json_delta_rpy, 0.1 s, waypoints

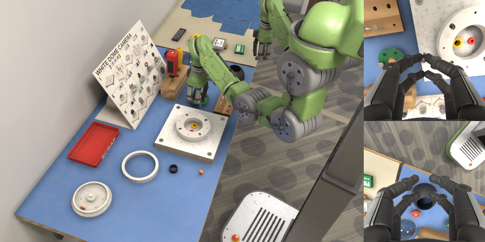R 404 -388 130, 0 1 -100, -64 77 1, 17, tips 18 -17 147, 18 17 146, -18 16 146, -18 -16 146. L 490 20 109, 0 0 -100, -10 99 0, 0, tips 18 6 147, 18 -10 147, -18 -6 146, -18 8 146. Base. Camera -27 900 1042, 38 -57 -72, -82 -57 2

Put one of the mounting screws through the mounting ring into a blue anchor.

{"right": {"position": {"x": 0.1, "y": 0.7, "z": 0.3}, "rotation": {"roll": 0.1, "pitch": 0.1, "yaw": 0.5}, "index": {"index_x": 0.0, "index_y": 0.1, "index_z": -0.1}, "middle": {"middle_x": 0.0, "middle_y": -0.5, "middle_z": 0.2}, "ring": {"ring_x": 0.0, "ring_y": 1.1, "ring_z": -0.1}}, "left": {"position": {"x": 6.7, "y": 91.9, "z": 20.7}, "rotation": {"roll": 0.2, "pitch": -0.1, "yaw": 21.4}, "thumb": {"thumb_x": 0.0, "thumb_y": -3.1, "thumb_z": -1.5}, "index": {"index_x": 0.0, "index_y": 4.6, "index_z": -1.6}, "middle": {"middle_x": 0.0, "middle_y": 2.5, "middle_z": -1.2}, "ring": {"ring_x": 0.0, "ring_y": -2.3, "ring_z": -1.0}}, "base": {"forward": -0.3, "left": -0.2, "turn_left": 0.0}}
